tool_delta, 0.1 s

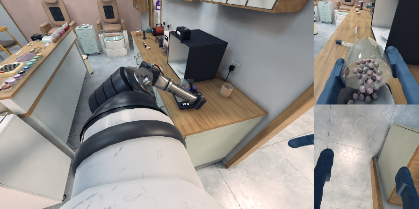R 303 226 65, 0 100 0, -27 0 96, 100. L 183 479 688, -20 12 97, 90 -37 23, 62. Camera 582, 0 70 71, 100 0 0

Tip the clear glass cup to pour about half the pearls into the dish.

R500500500 L501501500501500507488
